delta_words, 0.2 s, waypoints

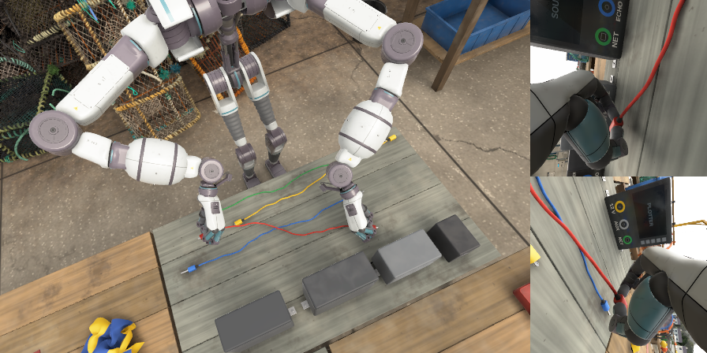R -344 1055 355, -57 74 -36, 49 -3 -87, 3, tips 24 41 133, 27 73 136, 8 56 79. L 261 1127 388, 67 74 -10, 9 5 99, 3, tips 24 -42 132, 27 -74 135, 9 -55 78. Base. Camera 1149, -10 87 48, 99 12 0

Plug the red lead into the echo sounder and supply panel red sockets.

R right 53 up 3 near 7 ccw 14 close 3t502511495i502490495m500500500 L right 13 up 17 away 3 cw 11 close 3t501492496i501508496m500500500 B500500500
